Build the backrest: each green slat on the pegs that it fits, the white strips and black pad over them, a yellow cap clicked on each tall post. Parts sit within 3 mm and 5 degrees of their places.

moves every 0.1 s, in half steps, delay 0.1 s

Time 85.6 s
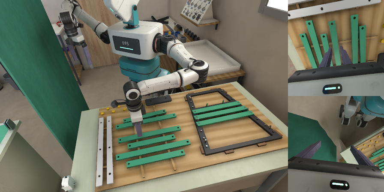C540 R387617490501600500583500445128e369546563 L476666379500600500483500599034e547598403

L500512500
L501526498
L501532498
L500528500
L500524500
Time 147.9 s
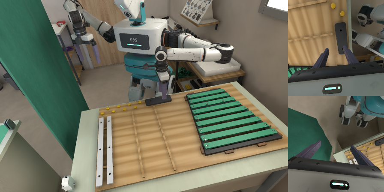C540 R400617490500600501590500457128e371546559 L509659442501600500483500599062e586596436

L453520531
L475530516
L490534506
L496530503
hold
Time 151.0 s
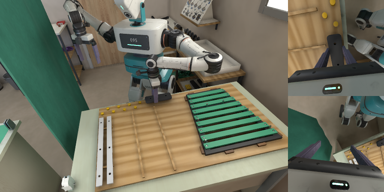C540 R400617490501600501590500457128e371546559 L500670447500600500483500599053e572603427

L540438472
L568468455
L584488450500498500500
L591496454
L594500465
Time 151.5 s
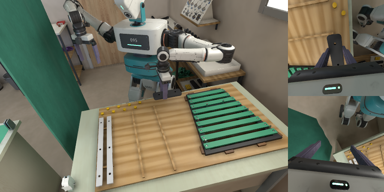C540 R400617490501600501590500457128e371546559 L515658438499600500483500599053e588597437

L597502473
L599500481
L601498486
L601500491e548496597
L601500491e541502593
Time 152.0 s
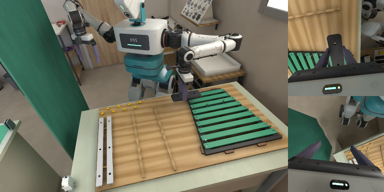C540 R400617490501600501590500457128e371546559 L542658432499600500483500598053e609596463

L601500486e527504585
L599500481
L598500476
L595500472
L579506477
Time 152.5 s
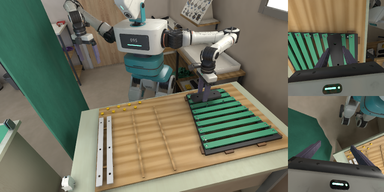C540 R400617490501600501590500457128e371546559 L570659427499600500483500598053e615596486

L557514483e504506518
L534522489e501506507
L516526495
L505518498
hold
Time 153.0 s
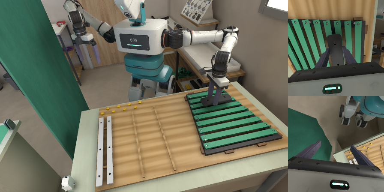C540 R400617490501600501590500457128e371546559 L581664424500600500483500599053e616596491

hold
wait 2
L500500500500498500500
hold
L500502500
L500504500
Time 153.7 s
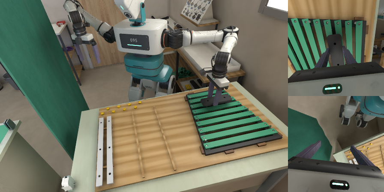C540 R400617490501600501590500457128e371546559 L581664424500600500482500598053e616596491

L500506500
L500508500
L500510500
L500510500
L500510500
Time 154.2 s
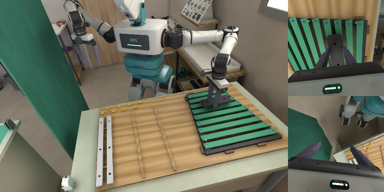C540 R400617490501600501590500457128e371546559 L581666424500600500482500598053e616596490

L500510500
L500510500
L500510500
L500510500
L500510500
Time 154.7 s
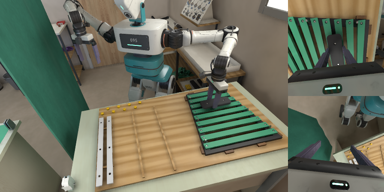C540 R400617490501600501590500457128e371546559 L581669424500600500482500598053e616595490

L500510500
L500508500
hold
hold
L500500500
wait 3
L500500500500500500510
L500500500500500500509
hold
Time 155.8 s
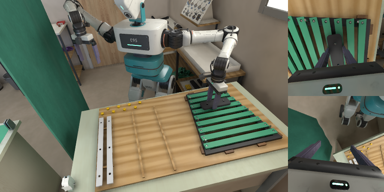C540 R400617490501600501590500457128e371546559 L581671424500600500482500598053e616595490

hold
hold
hold
L500492500
L500472500
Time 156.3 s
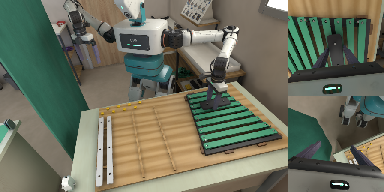C540 R400617490501600501590500457128e371546559 L581671424500600500482500598062e616595490

L490454497500498500500
L472444489500490500500
L447450480500480500470
L425472471500472500500
L409492466502466501500
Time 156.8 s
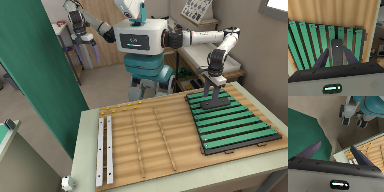C540 R400617490500600501590500457128e371546559 L573659421500600499472501596061e615595485

L405500466502464501500
L404500464500464500500
L404500464500464500500
L404500464499464502500
L405500464497464501500
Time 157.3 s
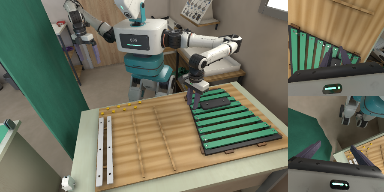C540 R400617490500600501590500457128e372546559 L547658411500600501442500581032e606597459

L405498464500462500500e439500419
L404498464500462500500e433498422
L404500464497464501500e428498431
L405500464497464501500
L404498464499464502500
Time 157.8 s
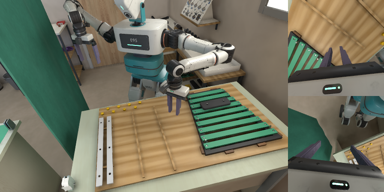C540 R400617490500600501590500457128e371546559 L520658401501600500417500556032e588597437

L404498464499464502500
L405500464499464502500
L405500464499464502500
L404500464497464501500
L404498464498464499500
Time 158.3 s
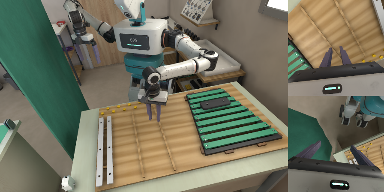C540 R400617490500600501590500457128e371546559 L494658391500600501403500525032e564597424

L404498464500466500500
L404498464499466502500
L404500464497464501500
L406498463497464501500
L414498465497468501500
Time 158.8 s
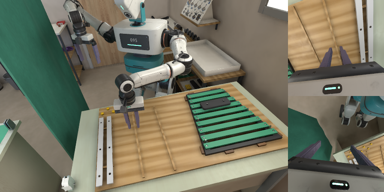C540 R400617490500600501590500457128e372546559 L468658381501600501400501491032e534597420

L433500473497476501500
L456500481497484501500
L481500489497492501500
hold
hold
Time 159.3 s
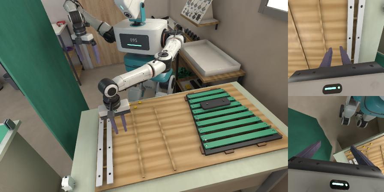C540 R400617490500600501590500457128e371546559 L455658376500600501403501474032e511595424

hold
hold
B506500492
B517500478
L496502498 B526499467
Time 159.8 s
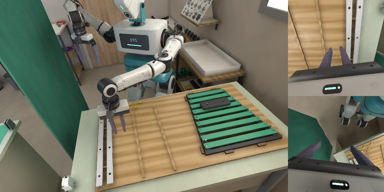C540 R399617490500600500590500456128e371546559 L452657375500600500403500476032e511595423

R496502498 B525499469
B514500483
R504498502 L504496502
hold
hold
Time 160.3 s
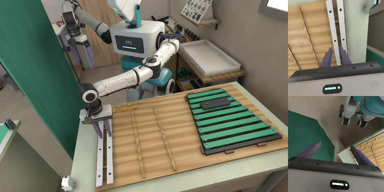C540 R392617489501600500586500450128e370546561 L437657371500600500401500483032e497595414

hold
hold
hold
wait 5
L497514510
L495528518
